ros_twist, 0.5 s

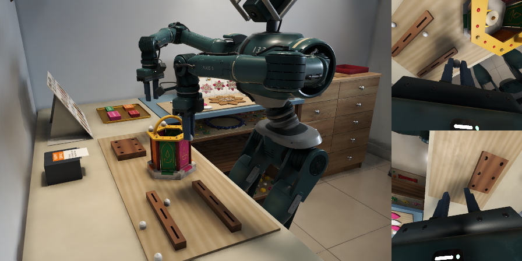R 404 -266 992, -1 0 -100, 87 50 -1, 34. L 411 129 962, 0 1 -100, -75 -66 0, 16. Base. Camera 754 944 1294, -39 -86 -34, -91 41 -1

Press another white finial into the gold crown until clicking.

right_twist: {linear: {x: 0.000, y: 0.000, z: 0.000}, angular: {x: 0.00, y: 0.00, z: 0.00}}
right_gripper: {position: 0.034}
left_twist: {linear: {x: -0.070, y: -0.167, z: 0.060}, angular: {x: 0.00, y: -0.01, z: -0.36}}
left_gripper: {position: 0.000}
cmd_vel: {linear: {x: 0.000, y: 0.000}, angular: {z: 0.000}}
